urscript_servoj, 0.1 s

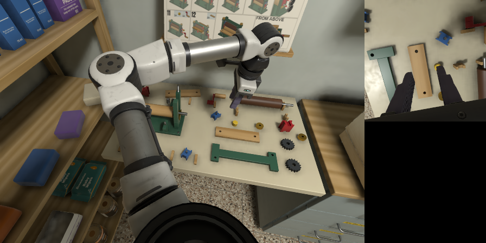R joints -41 102 84 105 85 97 -158, 730 -78 175, 8 13 -99, 99 5 9, 35. Torso joints 677. Base. Head 10 50. Camera 246 14 605, 64 12 -76, 18 -98 0
servoj([-0.7171, 1.7749, 1.4713, 1.8360, 1.4781, 1.6913, -2.7534])
rq_move(173)
set_torso([0.677])
set_base([0.000, 0.000, 0.0000])
set_head([0.1827, 0.8683])

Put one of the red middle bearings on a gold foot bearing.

servoj([-0.5341, 1.7699, 1.5389, 1.7204, 1.4935, 1.7084, -2.8350])
set_head([0.1807, 0.8681])
